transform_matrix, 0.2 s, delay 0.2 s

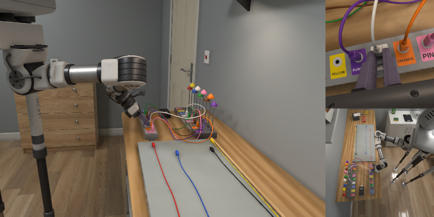R 563 356 48, 61 25 -75, 37 -93 0, 11. Base. Camera 837 -734 442, -18 95 -28, 98 19 3
matrix: 0.697 0.368 0.615 0.563 0.273 -0.930 0.247 0.356 0.663 -0.004 -0.749 0.048; gripper: 0.011
base: 0.000 0.000 0.000

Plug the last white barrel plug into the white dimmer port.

matrix: 0.698 0.368 0.615 0.563 0.273 -0.930 0.246 0.355 0.662 -0.004 -0.749 0.048; gripper: 0.024
